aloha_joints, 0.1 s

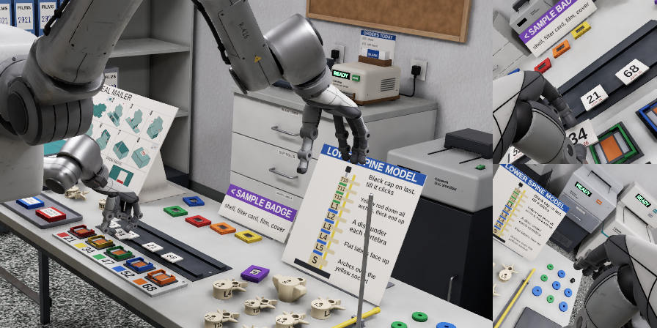R joints 4 139 -23 138 71 -19 68, 487 -427 401, 0 0 -100, 100 0 0, 104, tips 9 -10 133, 25 112 135, 7 113 135, -11 113 131. L joints 14 48 -55 129 5 -80 72, 475 215 54, -5 0 -100, -100 -4 5, 14, tips 16 -29 123, 18 -71 124, 7 -48 69, -11 -46 60. Torso joints 812. Base. Camera -470 -1332 782, 62 73 -29, 77 -64 5
[0.252, 0.844, -0.959, 2.245, 0.095, -1.402, 1.254, 0.13, 0.016, -0.029, 0.123, 0.018, -0.071, 0.124, 0.007, -0.048, 0.069, -0.011, -0.046, 0.060, 0.078, 2.425, -0.393, 2.403, 1.242, -0.334, 1.184, 1.00, 0.009, -0.010, 0.133, 0.025, 0.112, 0.135, 0.007, 0.113, 0.135, -0.011, 0.113, 0.131, 0.812, 0.000, 0.000, 0.000]

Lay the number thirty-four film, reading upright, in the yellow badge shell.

[0.179, 0.947, -0.915, 2.274, 0.115, -1.317, 1.247, 0.00, 0.017, -0.038, 0.120, 0.019, -0.062, 0.121, 0.007, -0.048, 0.069, -0.011, -0.045, 0.061, 0.075, 2.426, -0.390, 2.402, 1.243, -0.334, 1.184, 1.00, 0.009, -0.010, 0.133, 0.025, 0.112, 0.135, 0.007, 0.113, 0.135, -0.011, 0.113, 0.131, 0.812, 0.000, 0.000, 0.000]
